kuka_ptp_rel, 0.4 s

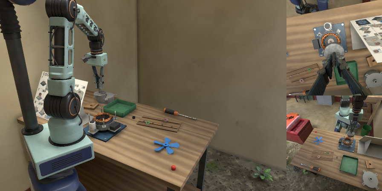R joints -39 8 7 111 -1 60 17, 317 292 277, 1 1 -100, -50 87 0, 11. Torso joints 392. Base. Camera -184 -870 742, 52 76 -39, 82 -57 0

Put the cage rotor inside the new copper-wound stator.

PTP_REL {A1 0.89, A2 5.16, A3 -0.47, A4 9.49, A5 -0.98, A6 -14.61, A7 -0.52}
GRIP(0.0)
